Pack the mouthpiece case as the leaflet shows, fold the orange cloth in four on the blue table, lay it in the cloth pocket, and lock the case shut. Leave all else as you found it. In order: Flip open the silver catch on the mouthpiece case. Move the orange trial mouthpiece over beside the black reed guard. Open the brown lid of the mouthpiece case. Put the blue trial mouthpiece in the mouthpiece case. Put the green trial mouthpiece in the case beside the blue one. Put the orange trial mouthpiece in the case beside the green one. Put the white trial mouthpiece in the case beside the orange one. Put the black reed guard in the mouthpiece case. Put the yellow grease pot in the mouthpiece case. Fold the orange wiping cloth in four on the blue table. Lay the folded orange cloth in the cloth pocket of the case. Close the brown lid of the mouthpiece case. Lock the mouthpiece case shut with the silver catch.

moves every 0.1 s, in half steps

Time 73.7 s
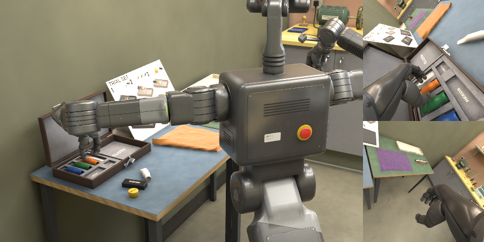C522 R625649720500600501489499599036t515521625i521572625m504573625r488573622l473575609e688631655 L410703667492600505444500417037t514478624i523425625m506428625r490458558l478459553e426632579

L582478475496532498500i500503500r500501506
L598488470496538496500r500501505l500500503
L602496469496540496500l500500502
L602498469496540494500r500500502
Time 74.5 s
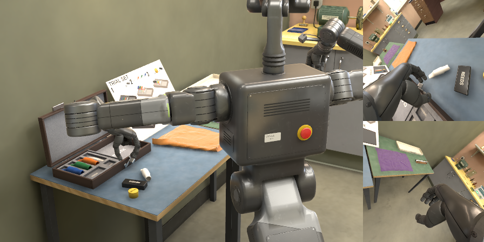C522 R625649720500600501489499599036t515521625i521572625m504573625r488573622l473575609e688631655 L447700655498600503411499455036t515479624i523428625m506428625r490460566l479461559e427631573

L588510474496532496500
L565518480496522496500
L537518489498512498500
L516510495
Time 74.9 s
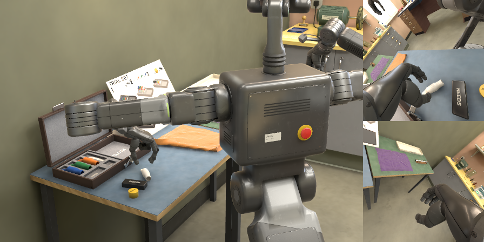C522 R625649720500600501489499599036t515521625i521572625m504573625r488573622l473575609e688631655 L461703651500600500405500470036t515479624i523428625m506428625r490460566l479461559e426632575

L504502500
hold
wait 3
L498500502
hold
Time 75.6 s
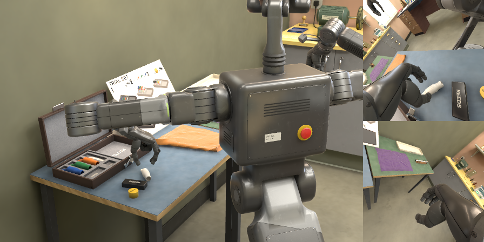C522 R625649720500600501489499599036t515521625i521572625m504573625r488573622l473575609e688631655 L462704651500600500404500471036t515479624i523428625m506428625r490460566l479461559e426632575

hold
hold
L498514500500504500500
L498530500
L500542500500504500500
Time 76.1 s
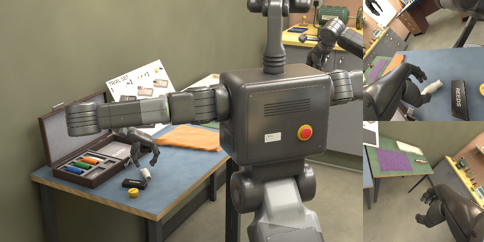C522 R625649720500600501489499599036t515521625i521572625m504573625r488573622l473575609e688631655 L461707651500600500404500472036t515479624i523428625m506428625r490460566l479461559e426633576

L500540500
L500534500e497500514
L500524500e499500512
L500512502500500500500
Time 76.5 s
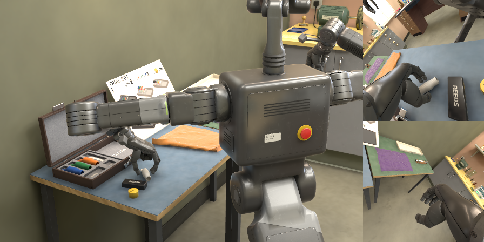C522 R625649720500600501489499599036t515521625i521572625m504573625r488573622l473575609e688632655 L461714651500600501404500473036t515479624i523428625m506428625r490460566l479461559e426634579

hold
L500500500
Lt500499500i500502500m500503500
Lt500493500i500507500m500508500
Lt500489500i500511500m500510500
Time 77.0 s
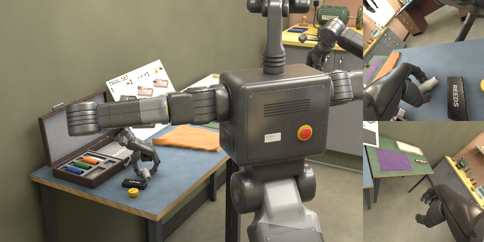C522 R625649720500600501489499599036t515521625i521572625m504573625r488573622l473575609e688632655 L462714651500600500404500473031t515477624i523430625m506431625r490460566l479461559e426634579

Lm500505500
Lt500501500i500504500m500504500
Lt501488496i499505498m500507497r500500499l500500499
Lt503472489i498512495m499514493r500500497l500500497
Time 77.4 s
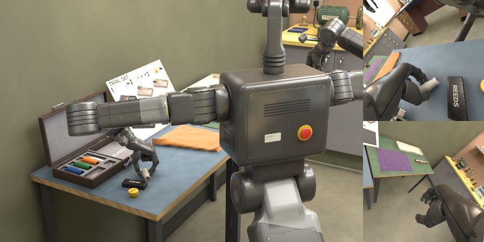C522 R625649720500600501489499599036t515521625i521572625m504573625r488573622l473575609e688632655 L462714651500600500404500473022t515474624i524437625m506437626r490460566l479461559e426634579

Lt505461482i497517493m499517491
Lt505462482i498518493m499518491r500500497
Lt505462482i498519493m499519491r500500497l501499498
Ll501499498
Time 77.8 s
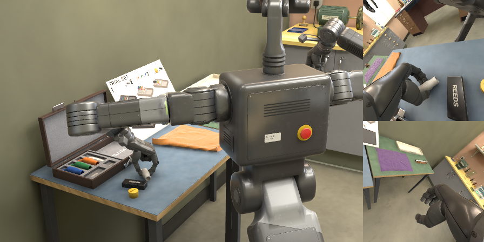C522 R625649720500600501489499599036t515521625i521572625m504573625r488573622l473575609e688632655 L462714651500600500404500473019t516471623i524437625m507437625r490460562l479460556e426634579

Lt504464484i497518493m498518491r500500497l501499498
Lt503467486i497517494m499517492r500500497l500500498
Lt503469487i498516494m499516492l500500498
L500492500t503471489i498515495m499515493r500499497l500500498
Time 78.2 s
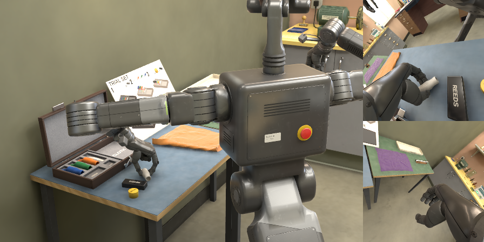C522 R625649720500600501489499599036t515521625i521572625m504573625r488573622l473575609e688632655 L462714651500600500404500473019t515471624i523436625m507437625r490460559l479460553e426634579

L500480500t503472489m499514493l500499498
L498460500500496500500t502473490i498514495m499514494
L498436500500488500500m500513494r499499499
L483432509500478500500
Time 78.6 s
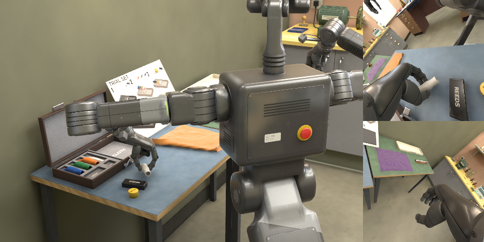C522 R625649720500600501489499599036t515521625i521572625m504573625r488573622l473575609e688632655 L461708651500600500405500470019t515471624i523436625m506437625r490459557l478459552e426632576

L458448524500470500500
L431472538500464500500t503471489m499514494r500498499
L414490547500462500500
L406498552500462500500
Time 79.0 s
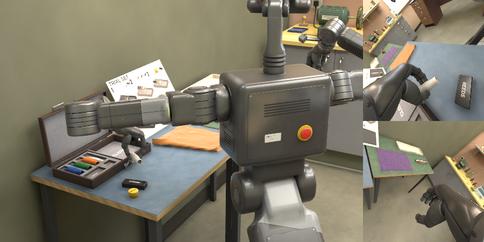C522 R625649720500600501489499599036t515521625i521572625m504573625r488573622l473575609e688632655 L450700657500600500414500449019t515471624i523436625m507437625r490457556l478459551e426631574

L404500552500462500500
L404498552500462500500
L406498550500462500500
L406500550500462502500
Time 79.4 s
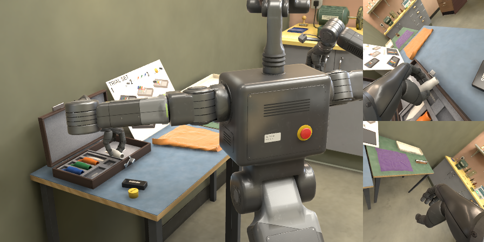C522 R625649720500600501489499599036t515521625i521572625m504573625r488573622l473575609e688632655 L431701667501600500430501429019t515471624i523436625m507437625r490457556l478459551e426632580

L410500548500462502500
L421504543500470502500e499502540
L443510533500480502500
L465510519500490502500
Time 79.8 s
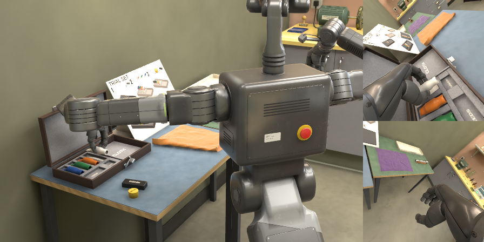C522 R625649720500600501489499599036t515521625i521572625m504573625r488573622l473575609e688631655 L415702676500600500446500416019t515471624i523436625m507437625r490457556l478459551e426633588

L485506507
hold
hold
hold
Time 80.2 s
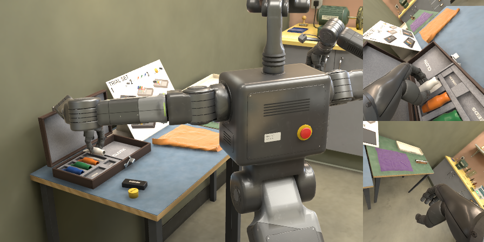C522 R625649720500600501489500599036t515521625i521572625m504573625r488573622l473575609e688631655 L413703677500600500448500415019t515471624i523436625m507437625r490457556l478459551e426634589

hold
hold
L502498500
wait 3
L502502500504500506500
L502508500507502509500
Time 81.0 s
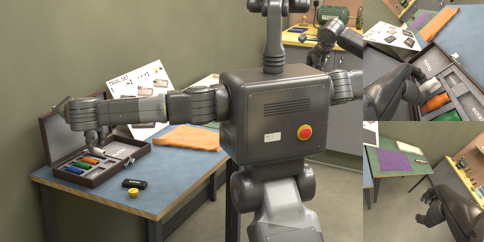C522 R625649721500600501489500599036t515521625i521572625m504573625r488573622l473575609e688631655 L414703677498600502447500415019t515471624i523436625m507437625r490457556l478459551e426634589

L502512498507502511500
L500514500507502511500
L500518500
L502518500
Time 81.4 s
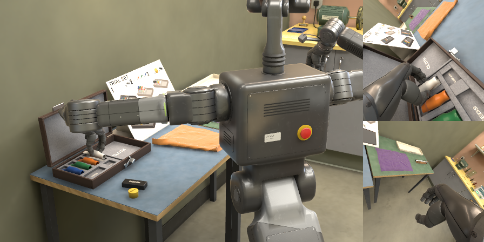C522 R625649720500600501489499599036t515521625i521572625m504573625r488573622l473575609e688631655 L413706677492600505446500416019t515471624i523436625m507437625r490457556l478459551e426634586

L504512498
L506504498
L506500498
hold
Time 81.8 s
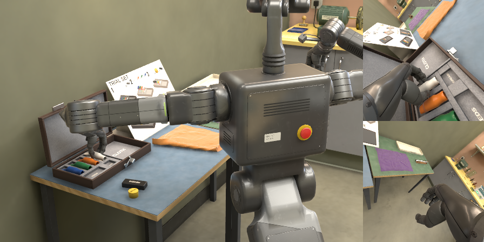C522 R625649720500600501489499599036t515521625i521572625m504573625r488573622l473575609e688631655 L414708676492600506447500415019t515471624i523436625m507437625r490457556l478459551e426634586

hold
Lt501485496i499507498m499508497
Lt501500500i500500501m500501500
Lt500501500i500499500m500499500
Lt500501500i500498500m500498500
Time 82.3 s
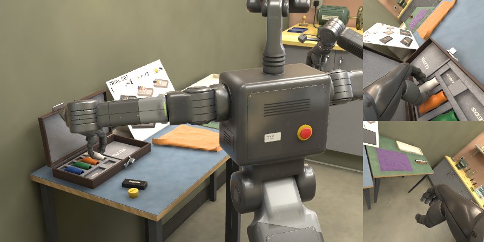C522 R625649720500600501489499599036t515521625i521572625m504573625r488573622l473575609e688631655 L414707676492600505447500415023t515474624i523436625m506436625r490457556l478459551e426634586

Lt500501500i500497500m500497500
Li500497500
Lt501501499i500497500
L500500500i500496500
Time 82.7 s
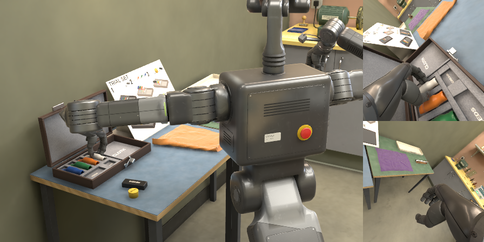C522 R625649720500600501489499599036t515521625i521572625m504573625r488573622l473575609e688631655 L414708676492600505446500416026t515475624i523433625m506434626r490457556l478459551e426634586

L500488500t500505500i501492500m500494500r500501502l500501502
L500470498t500509501i501485501m500489500r500500504l500501504
L515458485500496500500i501489501r500501504l500501503
L540464456498492498500i500496500r500502506l501501505
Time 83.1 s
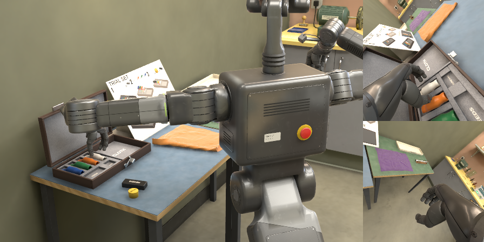C522 R625649721500600500489500599036t515521625i521572625m504573625r488573622l473575609e688631655 L416702674492600505448500415046t515483624i524420626m506424626r490458560l478460555e426633584

L560476431498488496500i500502500r500502505
L571490418498486494500r500501504l501501504
L575498415498486494500r500500502l500500502
L575500415498486494500r500500502
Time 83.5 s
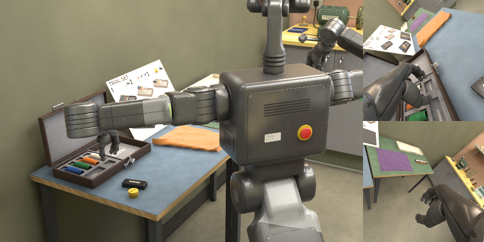C522 R625649720500600501489499599036t515521625i521572625m504573625r488573622l473575609e688631655 L430701658494600503456500410046t515484624i524423626m506423626r490459565l479461559e428629566

L575498415498486494500l500500501e529484411
L575498417498486494500
L575498417498486494500
L573502418498486494500
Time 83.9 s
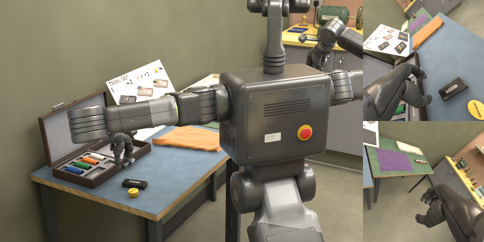C522 R625649720500600501489499599036t515521625i521572625m504573625r488573622l473575609e688631655 L444700641497600501465500406046t515484624i524423626m506423626r490460566l479461560e435625549

L562506430498490494500
L546514450498494496500
L526516472498496498500
L511510489
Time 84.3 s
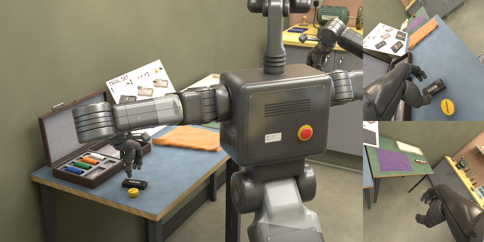C522 R625649720500600501489499599036t515521625i521572625m504573625r488573622l473575609e688632655 L453703632499600500470500405046t515484624i524423626m506423626r490460566l479461560e440621540

L502504500500500498500
L500500502
hold
L500500502
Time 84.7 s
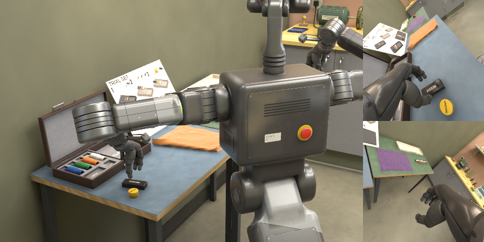C522 R625649720500600501489499599036t515521625i521572625m504573625r488573622l473575609e688631655 L453703632500600501469501405046t515484624i524423626m506423626r490460566l479461560e440621540

L500514502
L498532504
L498542504
L498540504e487514517
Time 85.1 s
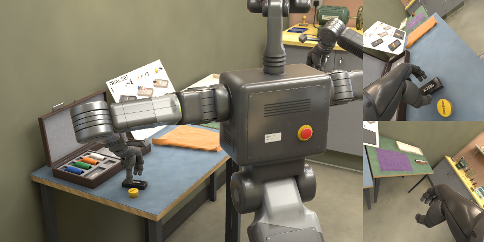C522 R625649720500600501489499599036t515521625i521572625m504573625r488573622l473575609e688632655 L453709632500600500469500405046t515484624i524423626m506423626r490460566l479461560e438622543

L500534502
L500524500
L500514500
hold
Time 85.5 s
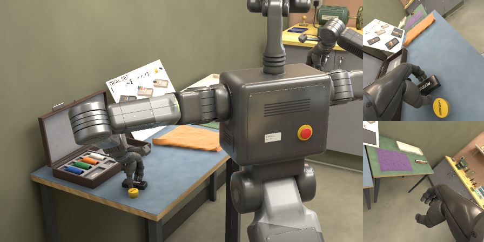C522 R625649720500600501489499599036t515521625i521572625m504573625r488573622l473575609e688631655 L453714632500600500469500405046t515484624i524423626m506423626r490460566l479461560e437623545

hold
L500498502t500497500i500503500m500503500
Lt500491500i500509500m500509500
Lt500494500i500506500m500506500
Lt500489498i499506499m500505498r500500499l500500499
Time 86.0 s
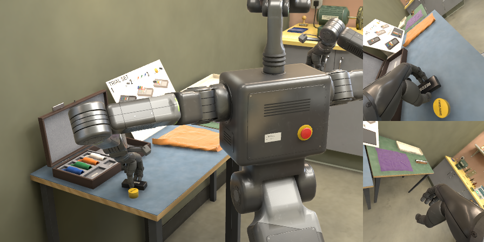C522 R625649720500600501489499599036t515521625i521572625m504573625r488573622l473575609e688631655 L453714632500600501469500405033t515478625i524430626m506429626r490460566l479461560e437623545

Lt500499500i500503500m500502500r500501500l501500500
Lt500495499i499504499m500504499
Lt502480495i499512497m499511497r500500498l500500498
Lt504465487i498518494m499517493r500500497l500500497
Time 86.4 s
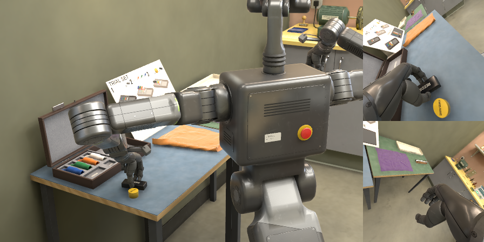C522 R625649720500600501489499599036t515521625i521572625m504573625r488573622l473575609e688631655 L453714632500600501469501405029t515476624i524432625m506432625r490460565l479461559e437623545

Lt504460483i498520493m499519492
Lt504460483i497521493m499520492r500500497l501499497
Lt504462483r500500497
Lt504464485i497520494m500519493l501499498
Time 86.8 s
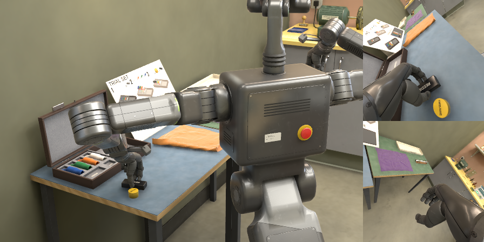C522 R625649720500600501489499599036t515521625i521572625m504573625r488573622l473575609e688631655 L453714632500600501469501405028t515475624i523432625m505432625r490460561l479460555e437623545

Lt503467487i499519494m501517493r500500497l500500498
Lt503471489i499517495m500515494l500500498
Lt502474492i499514496m499513495r500499497l500500498
Lt502478493i498512497m499512496l500499498
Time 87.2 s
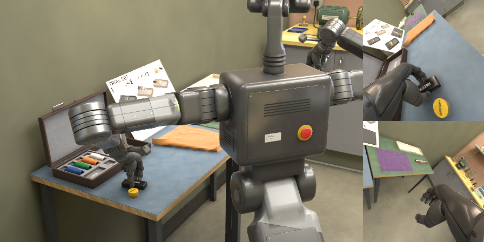C522 R625649720500600501489499599036t515521625i521572625m504573625r488573622l473575609e688631655 L453714632500600501469501405028t515475624i524432625m506432625r490460558l479460553e437623545

L498500504t501480494i499511497m500511496
Lt501481495m500510497r499499499
Ll500499499
Lt502476493i498512497m499512496r500499499
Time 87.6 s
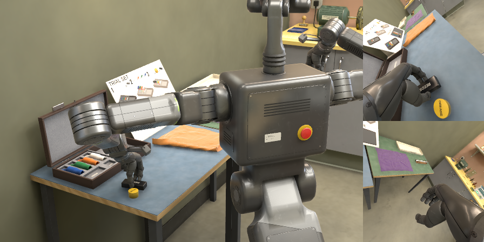C522 R625649720500600501489499599036t515521625i521572625m504573625r488573622l473575609e688631655 L453714632500600501469501405029t515476624i524432625m507432625r490459557l478458551e437623545

Lt502474492i498513497r500499499
Lt503473491i498513496m499513495r500498499
L500492502t503472491i498514496
L500478502t503473491
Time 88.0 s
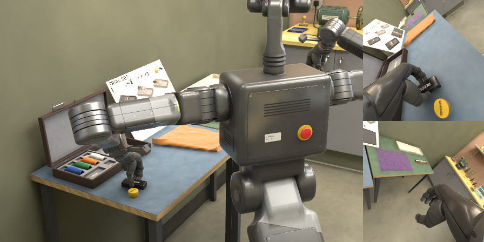C522 R625649720500600501489499599036t515521625i521572625m504573625r488573622l473575609e688631655 L453713632500600501469501405028t515476624i524432625m506432625r490457556l478458551e437623545

L498460502500492500500i498513496
L500448500500482500500
L496446502498470500500
L490456505498462500500
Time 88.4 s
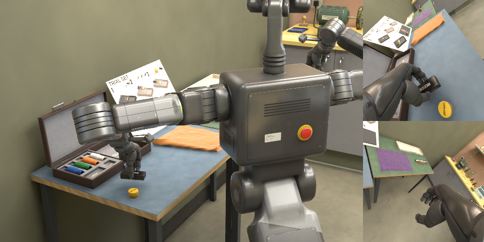C522 R625649720500600501489499599036t515521625i521572625m504573625r488573622l473575609e688631655 L452703632500600500483500401028t515476624i523432625m506432625r490457556l478458551e440621540

L479470512500458500500
L467484515500456500500e505518492
L457496518500456500500e498522500
L454500520500458500500e494526504
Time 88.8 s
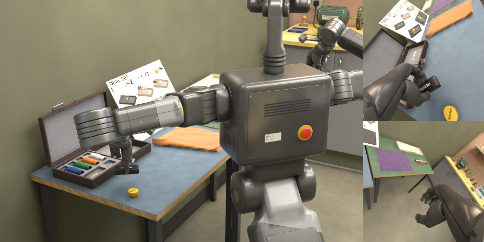C522 R625649720500600501489499599036t515521625i521572625m504573625r488573622l473575609e688631655 L446701635500600500512500401028t515476624i523432625m506432625r490457556l478458551e441624538

L454500520500458500500
L454498520500458500500t502474492
L453498518500456500500
L456500520500456500500
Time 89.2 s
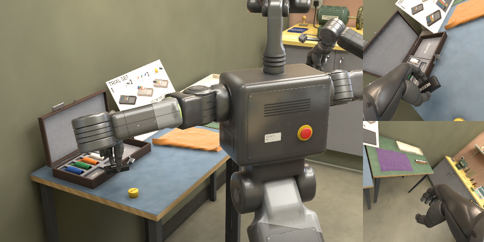C522 R625649720500600501489499599036t515521625i521572625m504573625r488573622l473575609e688631655 L437701638500600500540500408028t515476624i523432625m506432625r490457556l478458551e439628541

L454500520500456500500
L454500520500458500500
L454498520500458500500
L456498520500458500500
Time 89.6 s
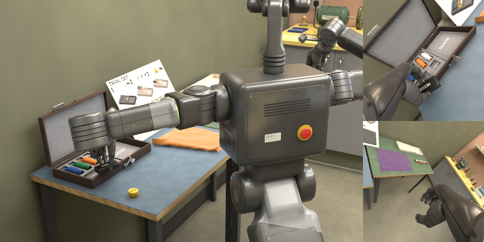C522 R625649720500600501489499599036t515521625i521572625m504573625r488573622l473575609e688631655 L428701642500600500565500424028t515476624i523432625m506432625r490457556l478458551e436629547

L456498520500458500500t501475492m500512495
L456500520500458500500
L457504518500464500500
L461510515498474502500
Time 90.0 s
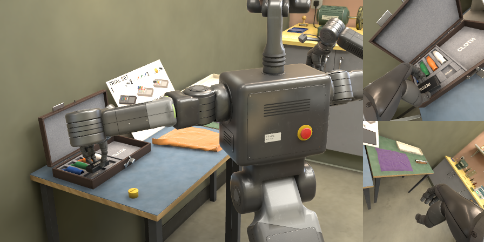C522 R625649720500600501489499599036t515521625i521572625m504573625r488573622l473575609e688631655 L419701645500600501582500443028t514476624i523432625m506432625r490457556l478458551e432630555

L471512512498484502500
hold
L496502502500498500500
hold
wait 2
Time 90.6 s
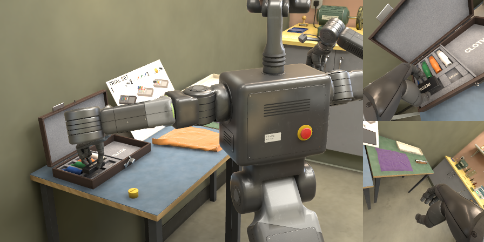C522 R625649720500600501489499599036t515521625i521572625m504573625r488573622l473575609e688631655 L416703646500600500585500448028t514476624i523432625m506432625r490457556l478458551e430630558

L502506500t503474492
L504514502
L504518502500498500500
L502516502
